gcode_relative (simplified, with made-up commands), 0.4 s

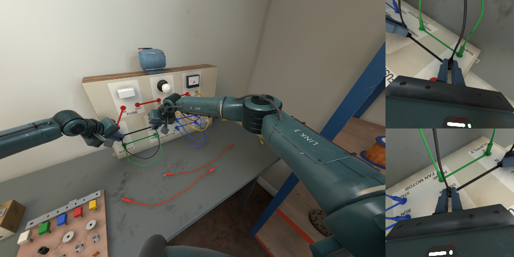R 676 33 140, 47 44 -76, -28 89 35, 10. L 627 188 139, 58 -28 -77, -27 82 -51, 10. Base. Head -14 35. Camera 115 -21 501, 79 -20 -57, -24 -97 0

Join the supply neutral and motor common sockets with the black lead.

T1 G91 G1 X-1.8 Y-1.1 Z-0.2 A0.3 B0.4 C0.2 S0.3
T2 G91 G1 X-1.5 Y-0.9 Z0.0 A-0.1 B0.2 C-0.3 S0.2
M100 (base) -0.4 -0.1 0.0
